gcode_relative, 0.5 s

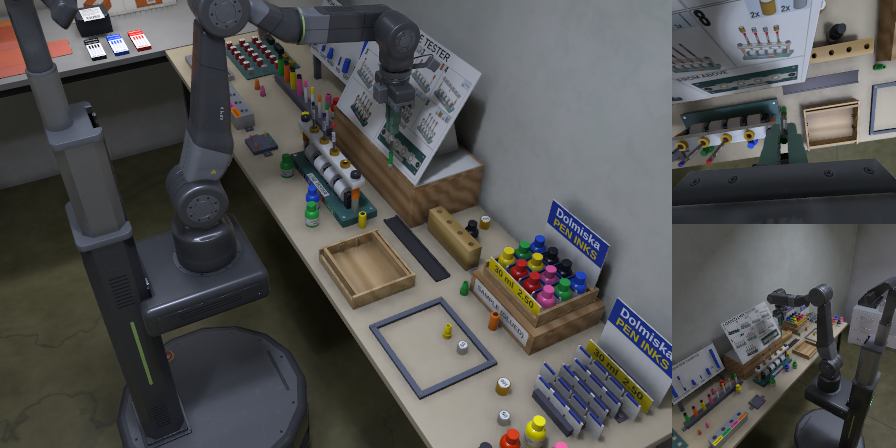R 510 -90 281, 0 -1 -100, -8 -100 1, 8. Base. Camera -170 -1174 1088, 33 68 -65, 89 -45 -1

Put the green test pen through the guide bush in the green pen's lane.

G91 G1 X-42.2 Y61.7 Z4.3 A-0.2 B-0.3 C-53.0 S5.7
